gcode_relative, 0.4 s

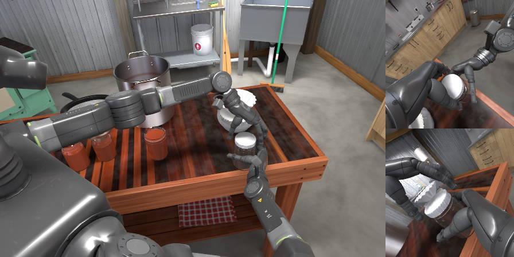R 601 -124 71, 38 90 -21, 92 -39 1, 96, tips 15 -13 123, 21 106 124, 4 106 125, -13 107 121, -28 104 102. L 593 -133 132, -11 -4 -99, -35 94 0, 92, tips 16 7 124, 21 -100 126, 4 -100 125, -13 -101 122, -27 -97 106. Camera -33 -400 736, 60 48 -64, 58 -81 -6

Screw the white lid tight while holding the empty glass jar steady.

T1 G91 G1 X-20.5 Y-49.3 Z13.5
T2 G91 G1 X-5.7 Y2.9 Z52.6 A0.1 B0.1 C1.4 S92.9
